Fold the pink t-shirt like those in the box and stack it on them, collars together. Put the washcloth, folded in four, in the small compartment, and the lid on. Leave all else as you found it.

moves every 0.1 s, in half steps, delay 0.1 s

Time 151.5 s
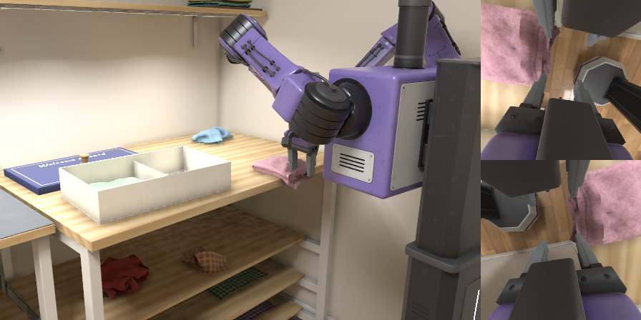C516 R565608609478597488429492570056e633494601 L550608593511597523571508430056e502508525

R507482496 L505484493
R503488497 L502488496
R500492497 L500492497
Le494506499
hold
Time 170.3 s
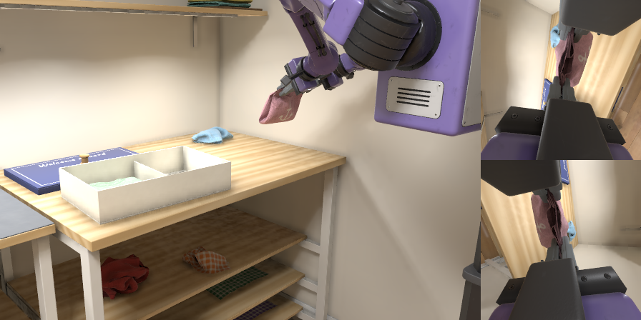C516 R546548622424551539462415536009e633455571 L531548606457552574539585463008e524473502

B500500548
L496500495 B500500556
B500500563
R499500498 L499498498 B500500570
R500500497500498500500 L499498498 B500500576
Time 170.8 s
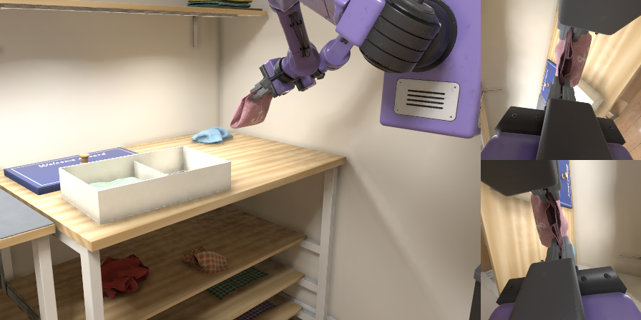C516 R524548609419551527457415530009e615455572 L511548591446552567544585470008e519473485

B500500580
B500500583
R499498498 B500500585
B500500585
B500500584
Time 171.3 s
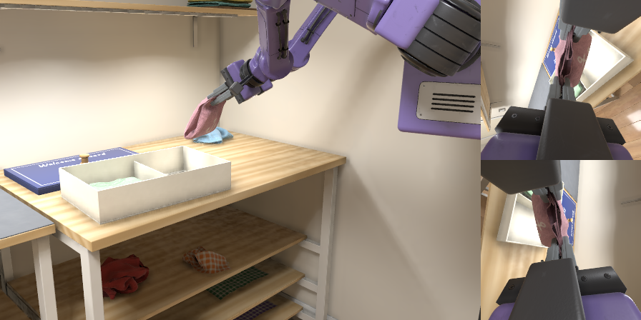C516 R486548573414551500449415515009e586455568 L479548552428552547551585485007e519473457

R502500499 B500500583
B500500580
B500500575
B500500568
B500500561
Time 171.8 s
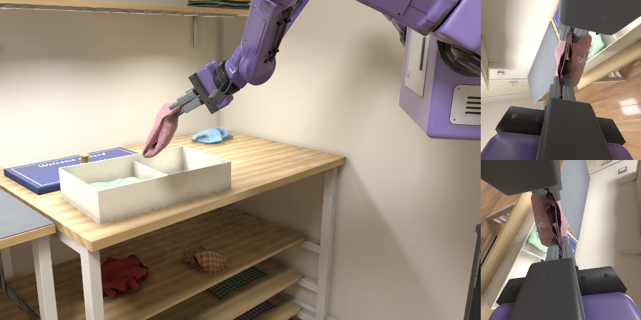C516 R463548535417551478447415501009e559455555 L463548513419552527553585499007e527473429

R503498503 B500500554
B500500546
L501500502 B500500536
R503500503 B500500525
R501500504 L501500504 B500500515
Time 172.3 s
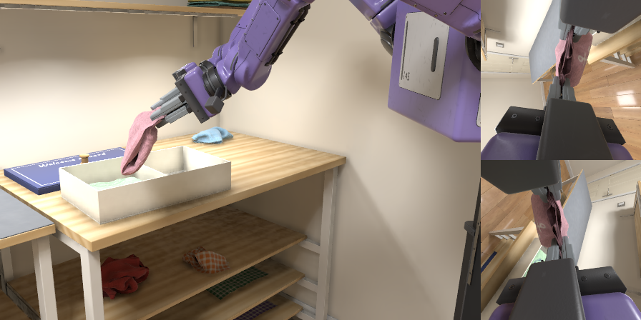C516 R453548502424551461448415490009e545455543 L457548480415552509552585510007e536473413

R502500506500502500500 B501500506
B506500501
L500500503 B514500499
B524500500
B534500500
